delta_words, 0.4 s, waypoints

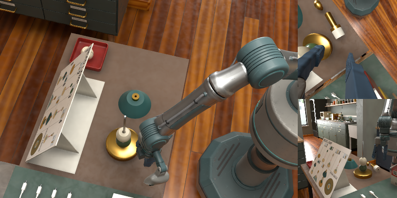R 111 1346 481, 1 100 0, 36 -1 -93, 62. Base. Camera 2241, 7 88 48, 100 -8 0

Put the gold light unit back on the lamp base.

R right 22 down 28 away 19 tipaway 7 ccw 21 tipright 11 close 8 B500500500
